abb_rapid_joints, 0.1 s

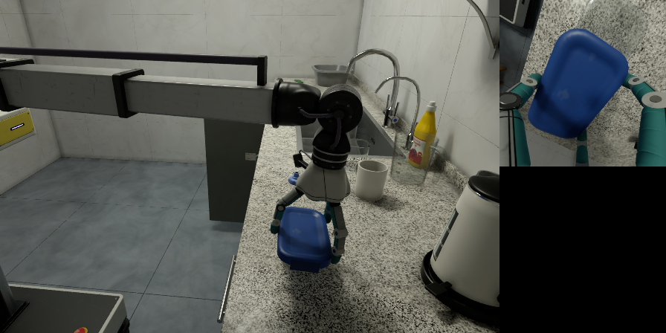R joints 10 257 257 -2 -95 -10, 969 -162 923, -9 -2 -100, 100 0 -9, 125, tips 0 -73 147, 61 33 147, -60 33 147. Torso joints 689. Camera 900 -681 1305, -10 90 -43, 99 11 0
MoveAbsJ [9.6,256.7,256.7,-1.7,-94.7,-9.7], vmax, fine, tool0;
g_MoveTo 124.7;
Set_thumb [0.0,-73.2,146.7];
Set_index [60.7,33.3,146.6];
Set_middle [-60.1,33.1,146.9];
Set_torso [688.6];

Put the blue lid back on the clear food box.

MoveAbsJ [7.4,257.8,257.9,-0.8,-96.0,-7.1], vmax, fine, tool0;
g_MoveTo 109.6;
Set_thumb [0.0,-65.2,148.1];
Set_index [53.3,27.3,147.8];
Set_middle [-52.3,28.2,148.5];
